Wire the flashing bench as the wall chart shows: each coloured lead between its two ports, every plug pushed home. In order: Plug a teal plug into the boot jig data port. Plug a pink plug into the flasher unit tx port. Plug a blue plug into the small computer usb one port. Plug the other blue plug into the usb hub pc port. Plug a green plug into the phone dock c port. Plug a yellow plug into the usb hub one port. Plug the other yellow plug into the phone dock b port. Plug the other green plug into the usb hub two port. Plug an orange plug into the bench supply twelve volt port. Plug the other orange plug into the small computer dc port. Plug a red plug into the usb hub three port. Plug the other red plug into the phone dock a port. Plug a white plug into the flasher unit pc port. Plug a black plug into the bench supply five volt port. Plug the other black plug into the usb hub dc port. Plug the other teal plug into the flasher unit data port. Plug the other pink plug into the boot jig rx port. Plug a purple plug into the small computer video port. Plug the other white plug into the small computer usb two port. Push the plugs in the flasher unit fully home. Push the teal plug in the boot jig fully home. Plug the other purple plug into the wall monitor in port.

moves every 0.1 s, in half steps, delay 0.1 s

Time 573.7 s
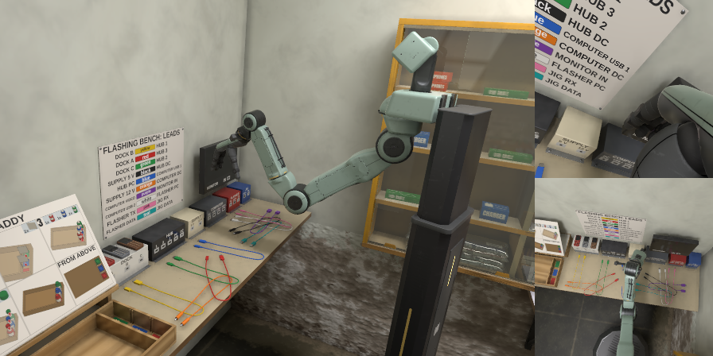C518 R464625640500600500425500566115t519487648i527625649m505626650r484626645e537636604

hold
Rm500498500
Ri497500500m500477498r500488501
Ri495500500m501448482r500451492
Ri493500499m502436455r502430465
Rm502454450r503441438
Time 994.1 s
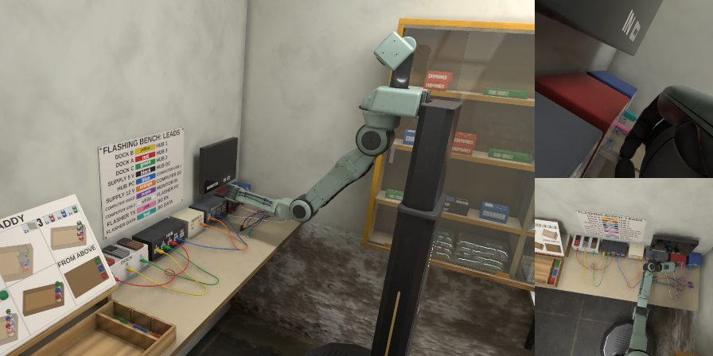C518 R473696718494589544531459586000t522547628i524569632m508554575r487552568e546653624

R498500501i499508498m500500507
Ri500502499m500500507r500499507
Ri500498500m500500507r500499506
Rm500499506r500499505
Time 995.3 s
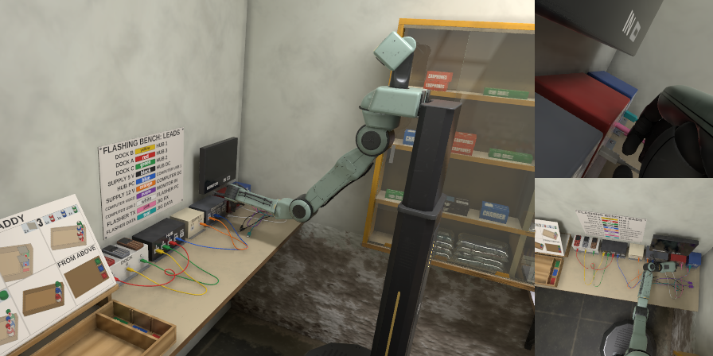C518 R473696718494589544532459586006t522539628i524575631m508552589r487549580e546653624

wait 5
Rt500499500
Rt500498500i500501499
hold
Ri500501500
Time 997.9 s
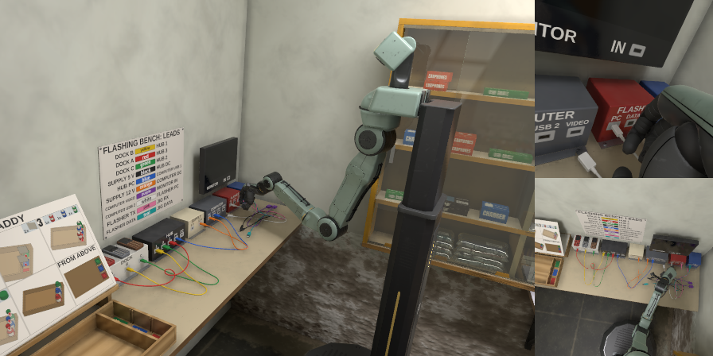C518 R481688700464593506467481592008t522537628i524576631m508552589r487549580e576668615

R507504473485458500500
R507506473485458500500
R507508473483458499500
R507512473484458496500
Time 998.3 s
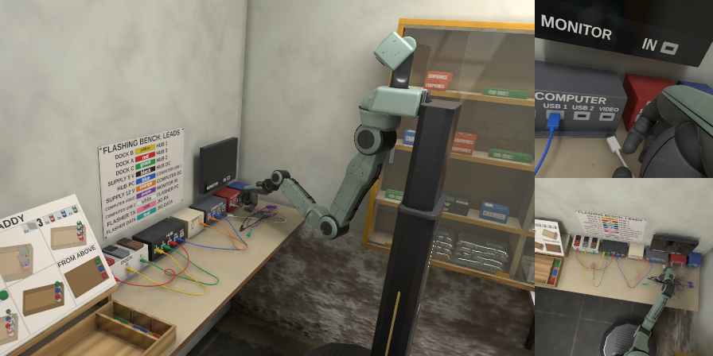C518 R482689692466593486440490579008t522537628i524576631m508552589r487549580e577668618

R504518478484458494500
R502524485483458493500
R500528492485458492500
R499532498487458491500
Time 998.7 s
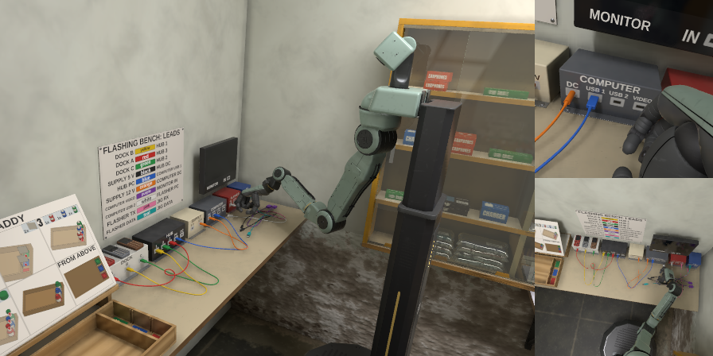C518 R484693687477591466418501557008t522537628i524576631m508552589r487549580e574665626

R498524501489468493500
R501508502
hold
hold
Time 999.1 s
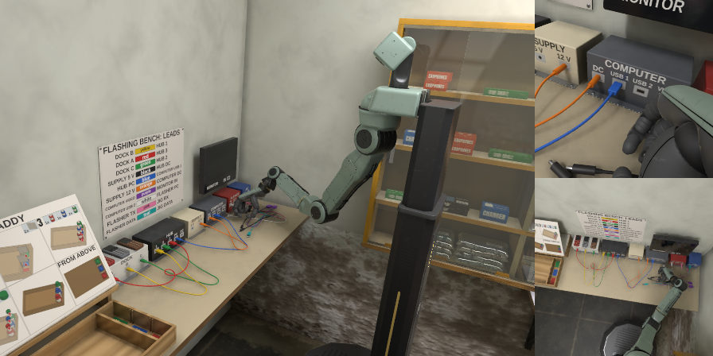C518 R484697686491589456407508536008t522537628i524576631m508552589r487549580e569660635

hold
hold
hold
hold
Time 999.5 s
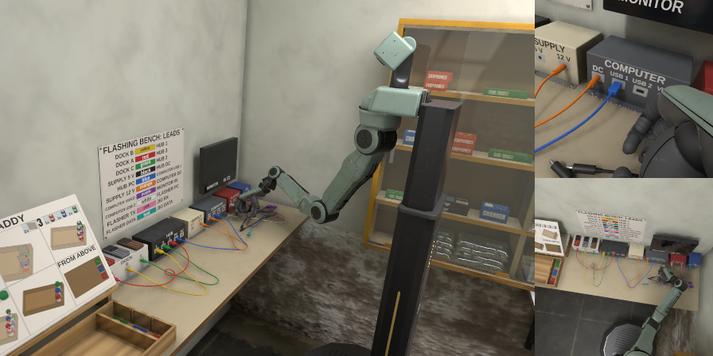C518 R484697686490589456407508537008t522537628i524576631m508552589r487549580e569660635

hold
hold
hold
hold
hold
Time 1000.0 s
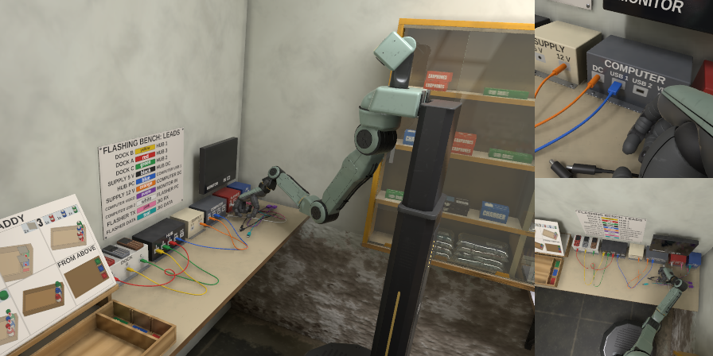C518 R484697686490589456407508537008t522537628i524576631m508552589r487549580e569660635

hold
hold
hold
hold
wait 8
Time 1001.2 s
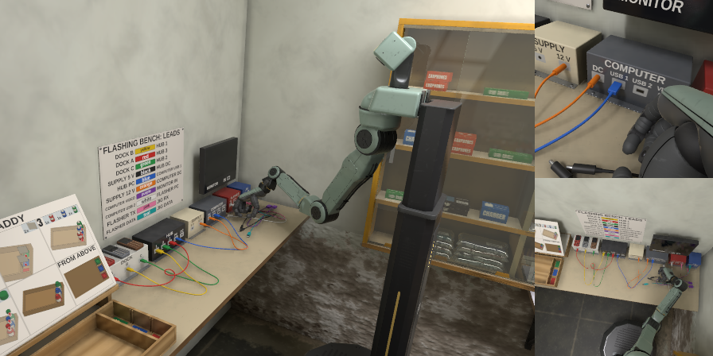C518 R484697686490589456407508537008t522537628i524576631m508552589r487549580e569660635

hold
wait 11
R494512481500502500500i500499500
R490524466500504500500
R491526471
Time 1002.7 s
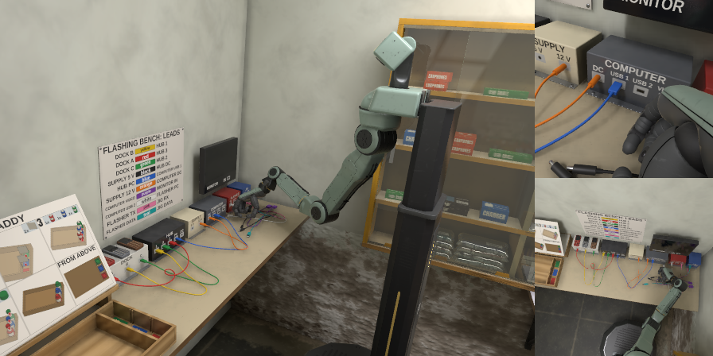C518 R484698685490589456408508538008t522537628i524576631m508552589r487549580e570660634

R495520485t500501500
R499512496500502500500
R500504500
hold
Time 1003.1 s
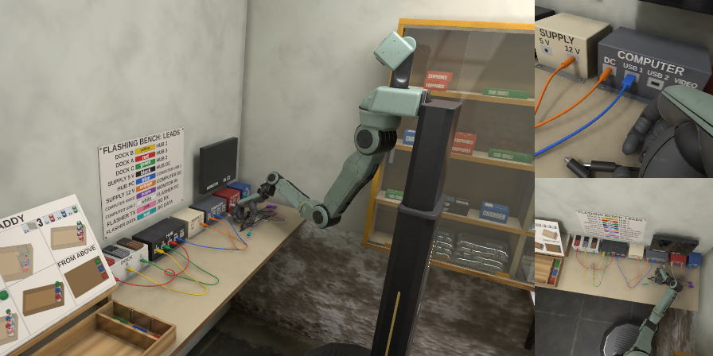C518 R483703680490589457408508539007t522537628i524575631m508552589r487549580e571662630

hold
R500514500
R501526502
R501520502
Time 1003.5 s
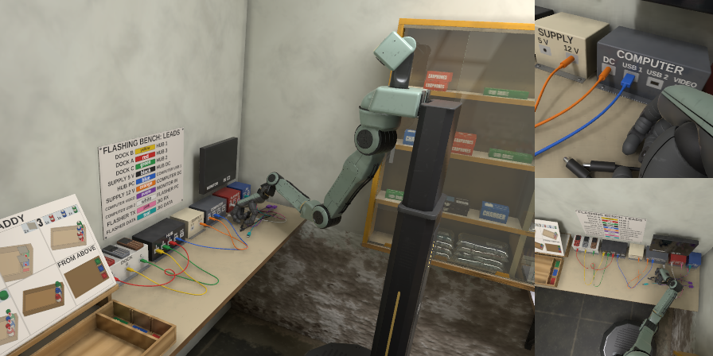C518 R483704680489589457408508539007t522538628i524575631m508552589r487549580e571662630

hold
Ri499502501
hold
hold
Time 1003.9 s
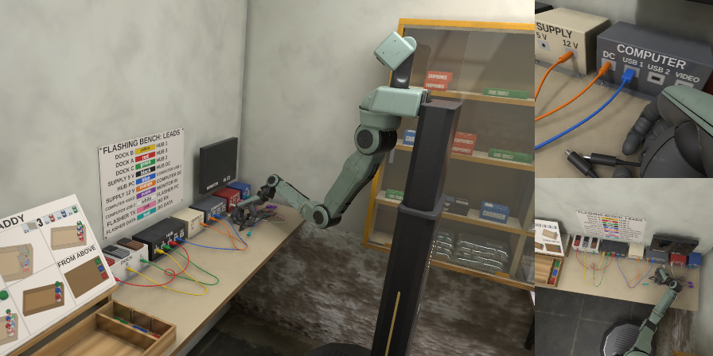C518 R483705681489590457408508539006t522538628i524574630m508552589r487549580e571662630

Rt500500501
Rt500502500i500499501
Rt500505500i500497501
Ri500496501
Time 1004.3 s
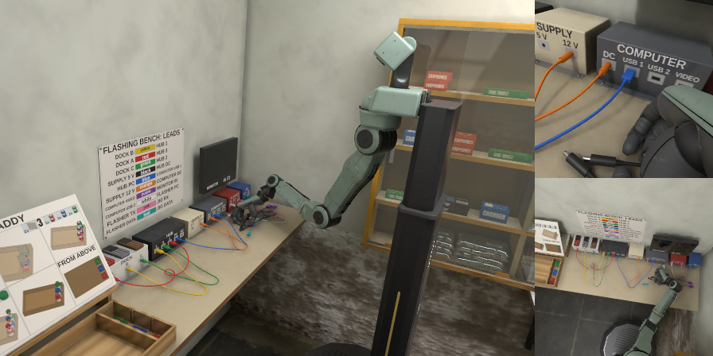C518 R483706681489590457408508539006t522538629i524574630m508552589r487549580e571662630

Rt500504500i500496501
Rt500503500i500496501
Ri501496501
Rt500503500i501496501
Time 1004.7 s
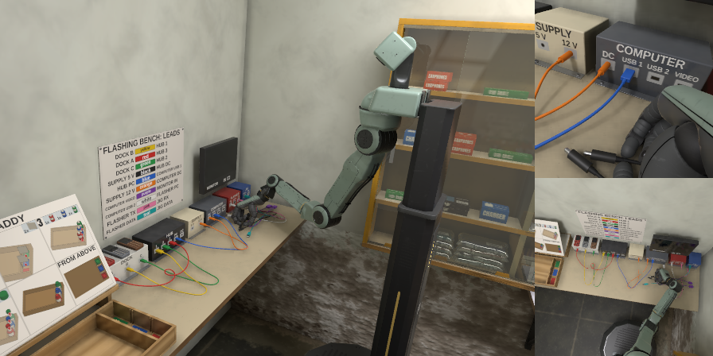C518 R483706681489590457408508539000t522543629i524569630m508552589r487549580e571662630

Rt500504500i501496501
Rt500504500i500496500
Rt499504500i499500500
Rt500502499i500498499
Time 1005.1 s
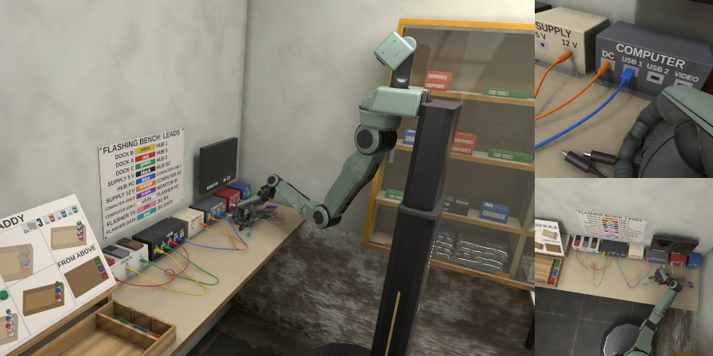C518 R483706681489590457408508539000t523546629i525564631m508552589r487549580e571662630

Rt500504498i501496498m500500497r500500497
Rt500503498m500500496r500500496
hold
Rm500500496r500500497
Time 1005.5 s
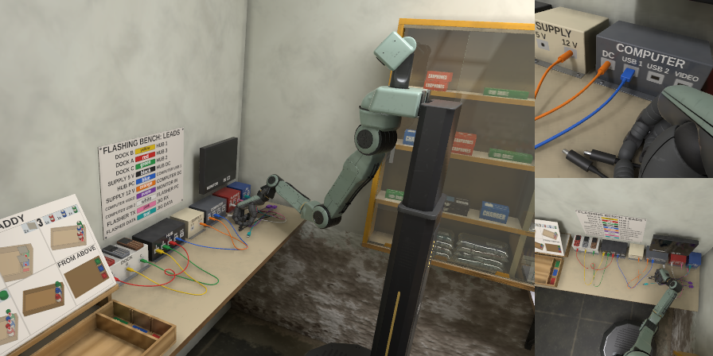C518 R483706681489590457408508539000t523546629i525564631m508552587r487549577e571662630

Rm500500496r500500497
hold
R499502498m500500497r500501498
R499496498
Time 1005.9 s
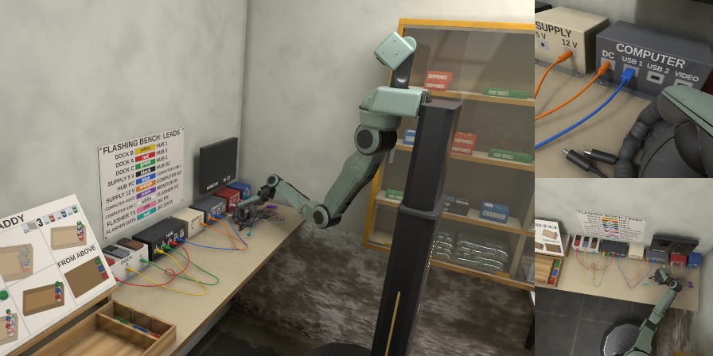C518 R483706681489590457408508539000t523546629i526564630m508552582r487549573e571662630

R499484498
R500468500r500501498
R506454507503504503500t500502499i500498499m500501499
R525442528505520509500m500501500r500500499
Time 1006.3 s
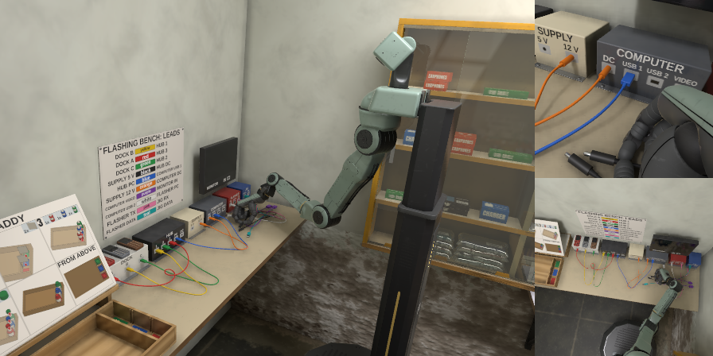C518 R483702680489590457408508539000t523546629i526564631m508552580r487550572e571662630

R541436546506534513500t500503499i500497499m500500501r500500501
R547432553505540509500t500503498i500497498
R545430551501540504500t500504498i500496498m500500499r500500499
R541428548500542500500i501496498
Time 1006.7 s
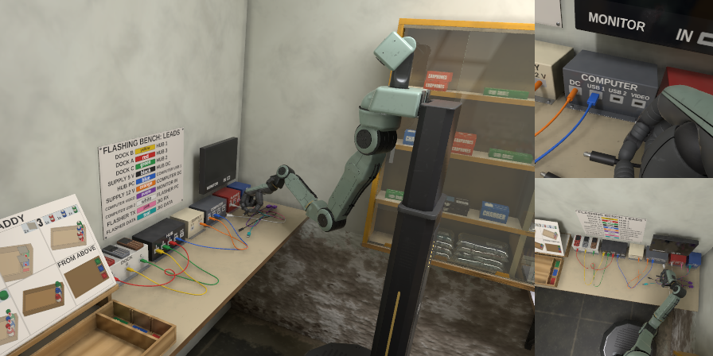C518 R489688689474590465419500559000t522546629i525564631m508553581r487550572e577665627

R540424544499544498500
R539420539498546501500
R535416533495546506500r500500501
R534414531495546510500
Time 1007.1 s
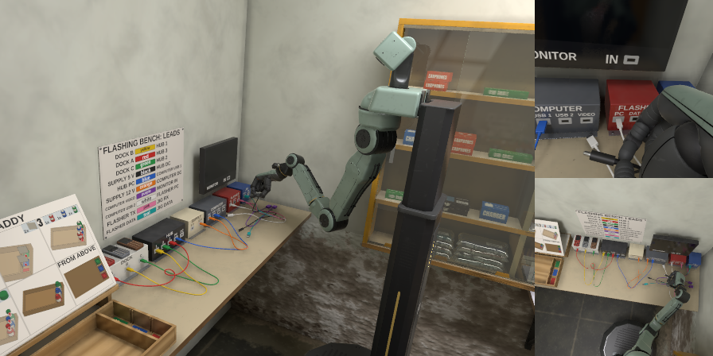C518 R498672700463589474443500582000t522546629i525564631m508553579r487550570e578665628

R532412530494546514500m500500501
R531412526493544519500t501504498
R530412524496544520500t501505498i501496498m500500499r500500499
R527410521498546521500i501495497m500500497r500501498
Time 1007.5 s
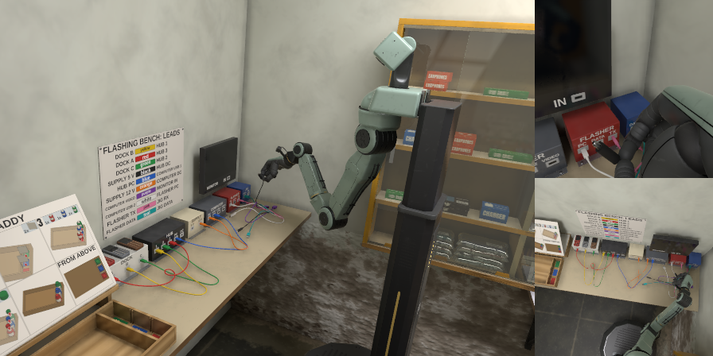C518 R504652707447583486474500597000t522546629i525563631m508553580r487550571e578664630

R522408518498546521500t501505497r500501497
R517406516501544523500
R512406513502544522500m500501498
R509404510504544522500
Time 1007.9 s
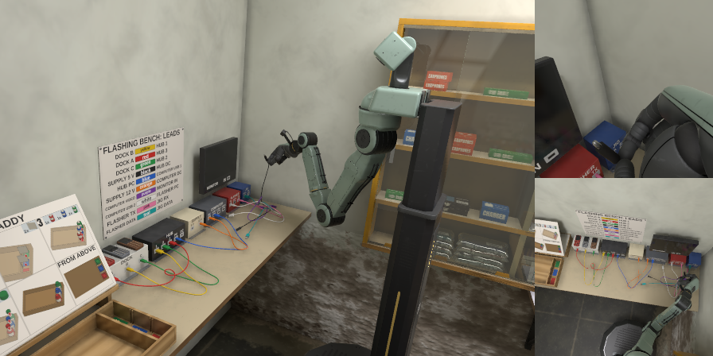C518 R509632712432573506508500600000t522546629i526563631m508553577r487551568e575662634

R506416505506536519500
R501450502503520511500
hold
hold
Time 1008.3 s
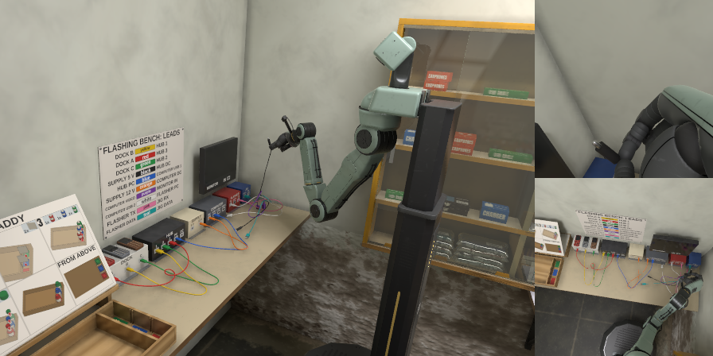C518 R510615714426563526533500594000t522546629i526563630m508554576r487551568e568659637

hold
hold
hold
hold
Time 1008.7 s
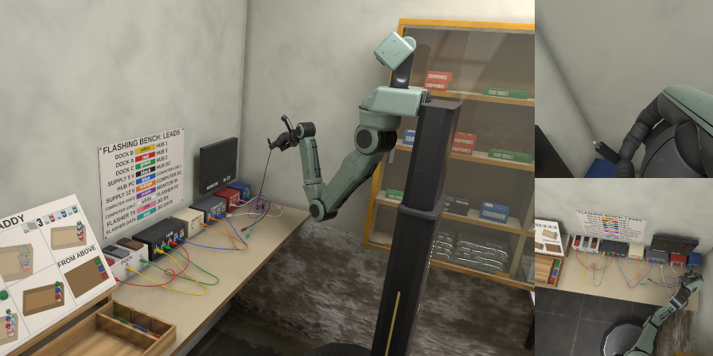C518 R510615715426563526534500594000t522546629i526563630m508554576r487551568e568658637

hold
hold
hold
hold
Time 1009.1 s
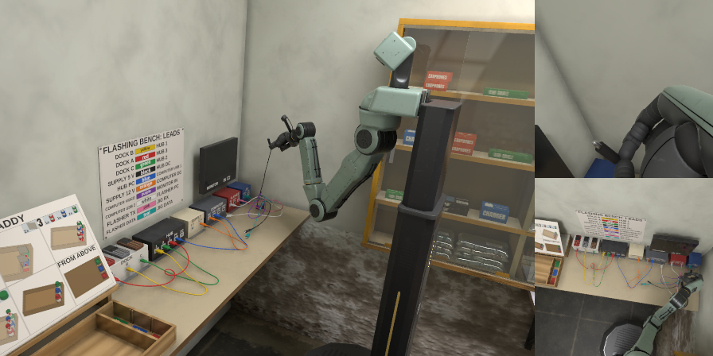C518 R510615715426563526533500594000t522546629i526563630m508554576r487551568e568658637

hold
hold
hold
hold
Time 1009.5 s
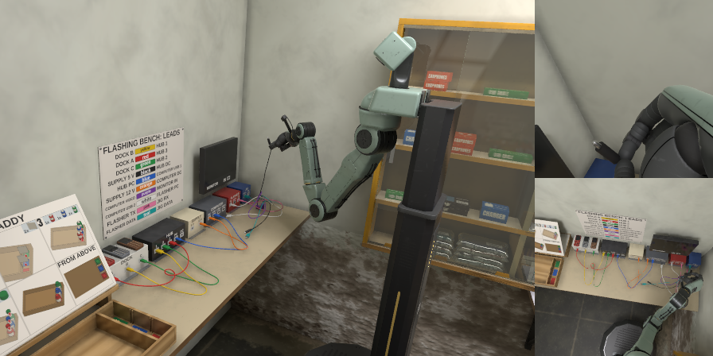C518 R510615715426563526533500594000t522546629i526563630m508554576r487551568e568658637

hold
hold
hold
hold
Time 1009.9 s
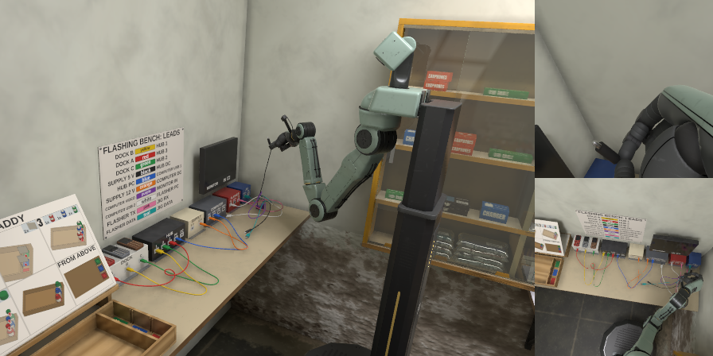C518 R510615715426563526533500594000t522546629i526563630m508554576r487551568e568658637

hold
hold
hold
hold
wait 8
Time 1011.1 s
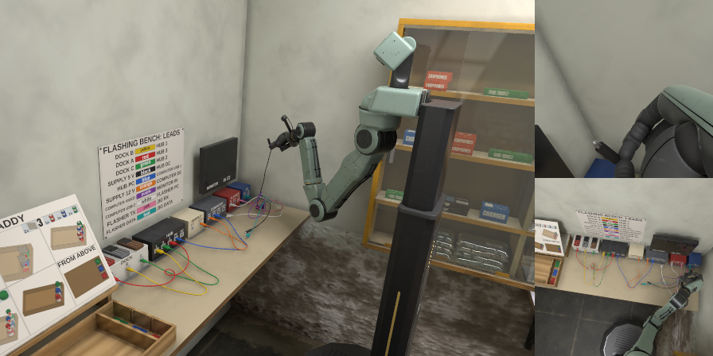C518 R510615715426563526533500594000t522546629i526563630m508554576r487551568e568658637

hold
hold
hold
hold
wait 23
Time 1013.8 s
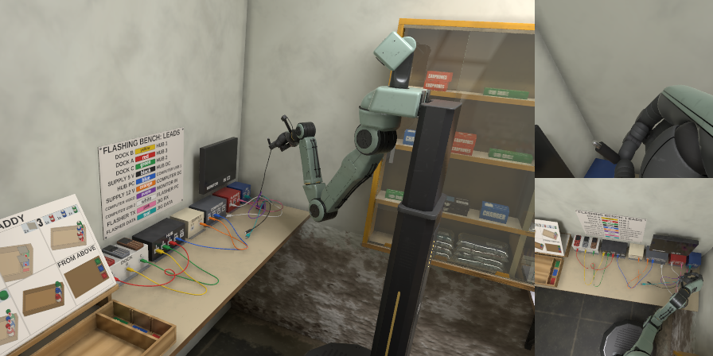C518 R510615715426563526533500594000t522546629i526563630m508554576r487551568e568658637

hold
hold
hold
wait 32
R505468511504506505500
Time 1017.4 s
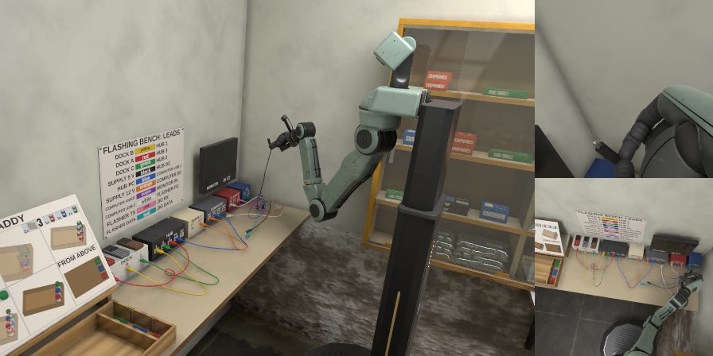C518 R510615715426563526533500594000t522546629i526563630m508554576r487551568e568658637

R513434521506512513500
R514422527508518519500
R515422529510522520500
R515422529511522517500
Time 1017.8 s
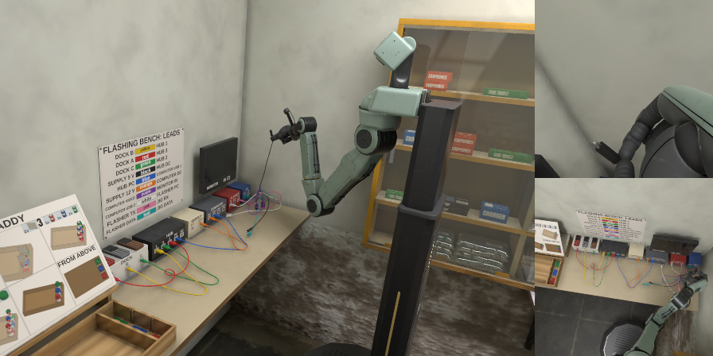C518 R512603719424555534541500591000t522546629i526563630m508554576r487551568e565654642

R512426526509518516500
R509454516505510509500
R504484505503504503500
hold
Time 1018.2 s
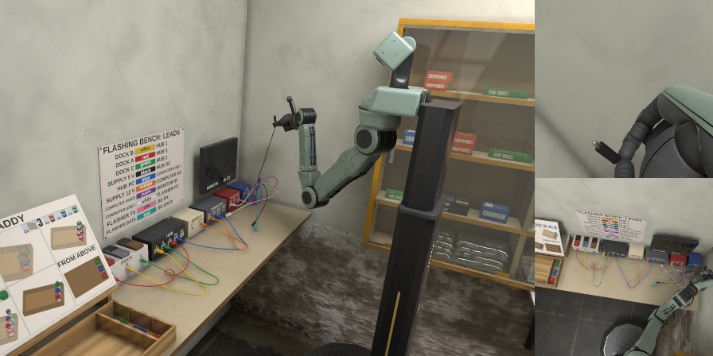C518 R514589725423544546552500585000t522546629i526563630m508554576r487551568e560649649

hold
hold
hold
hold
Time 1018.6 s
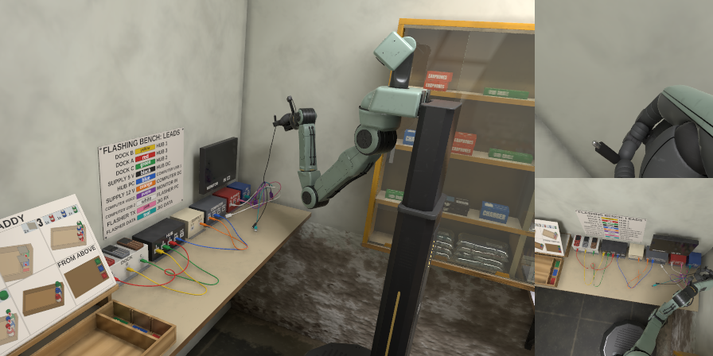C518 R514589725423544547552500585000t522546629i526563630m508554576r487551568e560649648

hold
hold
hold
hold
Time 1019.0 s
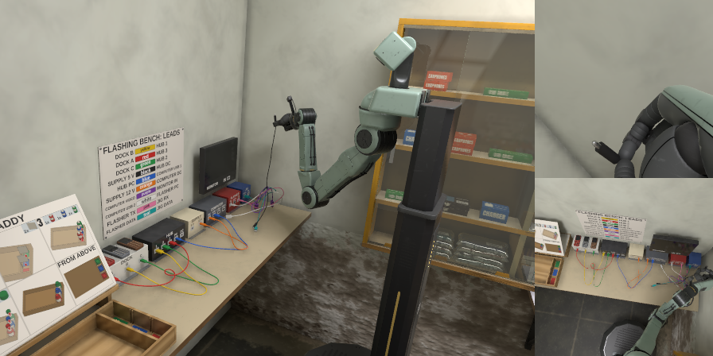C518 R514589725423544547552500585000t522546629i526563630m508554576r487551568e560649648

hold
hold
hold
hold
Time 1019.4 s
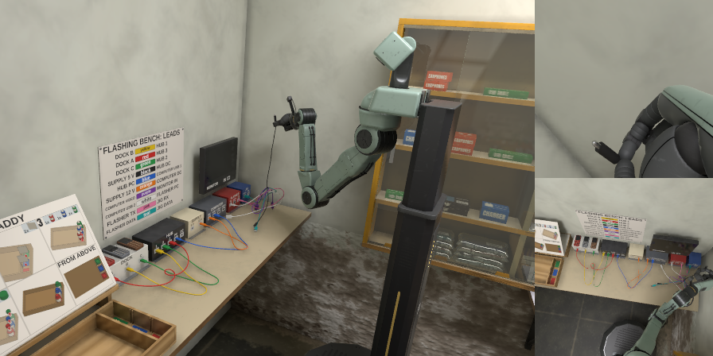C518 R514589725423544547552500585000t522546629i526563630m508554576r487551568e560649648

hold
hold
hold
hold
